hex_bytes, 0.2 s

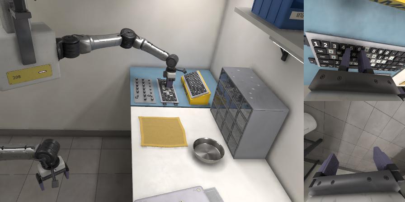R -339 896 673, 0 100 0, -79 0 -61, 94. L 194 814 1438, 0 100 -5, 9 -5 -99, 24. Camera 1591, 5 55 83, 100 -9 0

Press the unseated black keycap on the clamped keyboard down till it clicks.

7FF8008008008008000008057F785E800800800BE7
